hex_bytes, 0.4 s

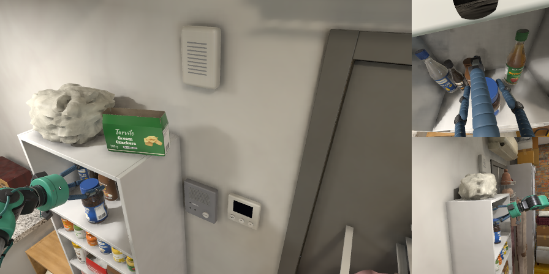R -413 588 755, 38 35 86, 86 -47 -19, 87. Camera 765, 0 48 88, 100 0 0

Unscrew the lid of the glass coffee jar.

7DD84C7E94055BC9B3525
